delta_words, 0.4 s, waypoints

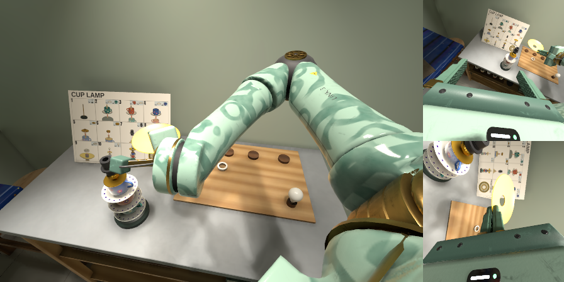R -119 310 331, -38 55 74, -26 -83 49, 1. L -416 128 -14, -7 53 84, 100 -1 9, 110. Base. Head -39 40. Camera 597, 0 64 77, 100 0 0

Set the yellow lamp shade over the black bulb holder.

R left 78 up 5 near 39 ccw 21 close 1 L right 0 B500500500
